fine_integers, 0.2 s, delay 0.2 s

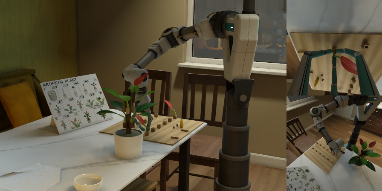R 367 -345 47, -15 -9 -98, 43 -90 2, 15, tips 0 -14 199, 12 7 200, -12 7 199. Base. Camera 656 1736 698, -13 -97 -22, -99 13 1
36736,-34474,4663,29969,6817,-2651,1529,0,-1384,19924,1245,704,19955,-1206,711,19913,0,0,0

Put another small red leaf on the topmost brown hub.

36728,-34480,4665,29969,6815,-2652,133,0,-921,19933,456,235,19958,-603,383,19914,-1,11,-1
